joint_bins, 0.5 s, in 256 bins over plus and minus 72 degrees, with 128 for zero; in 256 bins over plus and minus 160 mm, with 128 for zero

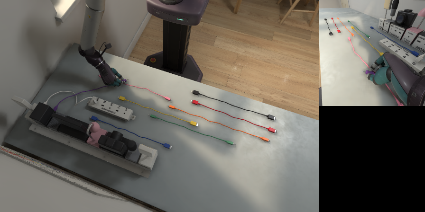R joints 32 69 -4 84 -122 -63 74, 470 -110 795, -34 42 -84, 79 62 0, 0, tips 15 36 124, 17 56 126, 6 43 71, -10 40 63, -21 39 57. Torso joints 733. Base. Camera 969 316 1797, -39 -17 -90, -37 93 -1

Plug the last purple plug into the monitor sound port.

128 128 128 128 128 128 128 0 128 128 128 127 128 128 128 128 124 128 129 125 128 129 125 128 128 128 128
